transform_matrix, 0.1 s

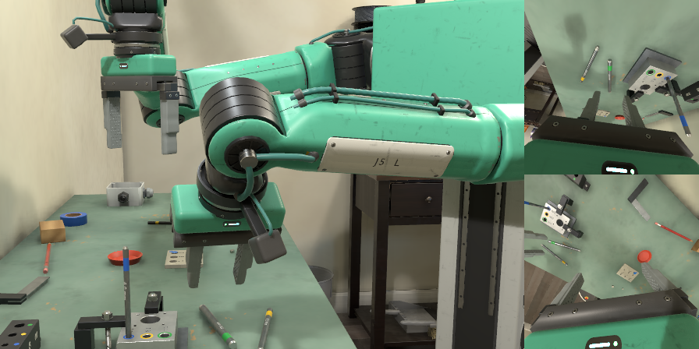R 641 -258 216, 0 0 -100, 0 -100 0, 110. L 706 -50 84, -30 -45 -84, 81 -58 2, 43. Camera 1164 387 299, -77 -62 -16, -63 78 0
right matrix: 1.000 0.000 -0.002 0.641 0.000 -1.000 0.001 -0.258 -0.002 -0.001 -1.000 0.216; gripper: 0.110
left matrix: 0.496 0.813 -0.304 0.706 0.680 -0.582 -0.447 -0.050 -0.540 0.015 -0.842 0.084; gripper: 0.043

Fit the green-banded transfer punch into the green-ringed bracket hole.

right matrix: 1.000 0.000 -0.001 0.641 0.000 -1.000 0.000 -0.258 -0.001 0.000 -1.000 0.216
left matrix: 0.377 0.871 -0.316 0.700 0.653 -0.492 -0.576 -0.044 -0.657 0.011 -0.754 0.069
